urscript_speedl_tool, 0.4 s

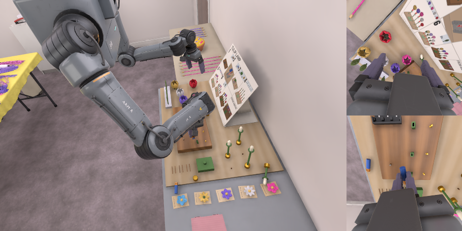R -14 823 645, -6 100 7, 97 4 26, 13. L 42 713 1047, 17 99 3, 68 -10 -73, 94. Base. Camera 928, -10 72 69, 99 13 0

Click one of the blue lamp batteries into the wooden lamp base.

speedl(in_tool([0.255, -0.067, 0.046, -0.07, -0.14, 0.28]), a=5) # right
rq_move(255) # right
speedl(in_tool([0.000, 0.000, 0.000, 0.00, 0.00, 0.00]), a=5) # left
rq_move(0) # left
set_base([0.000, 0.000, 0.000])
